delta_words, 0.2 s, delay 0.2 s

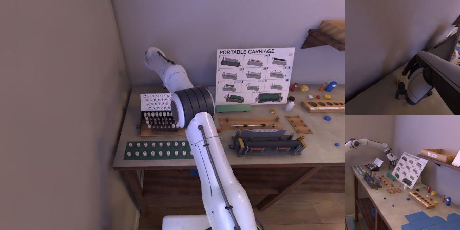R 0 598 845, -10 98 19, 88 0 48, 12, tips 24 43 155, 25 91 156, 9 62 105, -14 57 94, -30 55 84. Base. Camera 628, 0 71 71, 100 0 0

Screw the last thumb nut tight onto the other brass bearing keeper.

R left 4 down 27 away 6 tipaway 0 close 1t501501500i499500500m500499501r500500499l501500500
